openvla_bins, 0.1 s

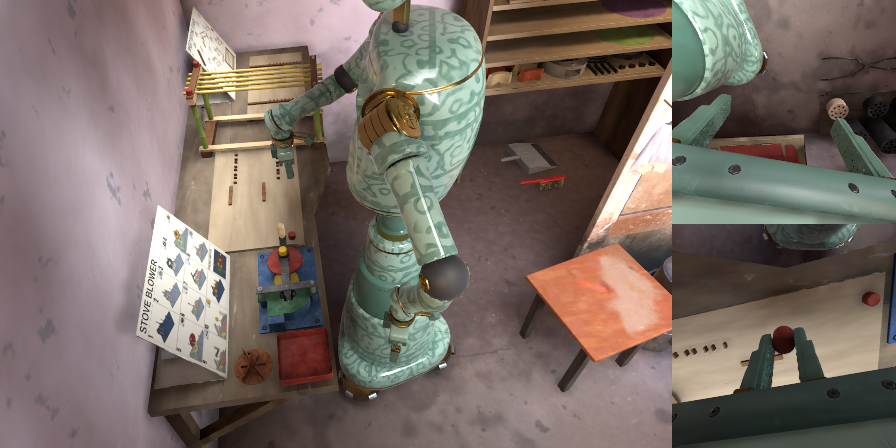R -153 -172 1618, 8 68 73, 12 72 -69, 23. L 169 321 1364, -1 64 77, -20 75 -63, 110. Base. Camera 2020, -4 -68 -73

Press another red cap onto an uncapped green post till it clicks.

127 109 131 128 128 128 0 128 128 128 128 128 128 255 128 128 128
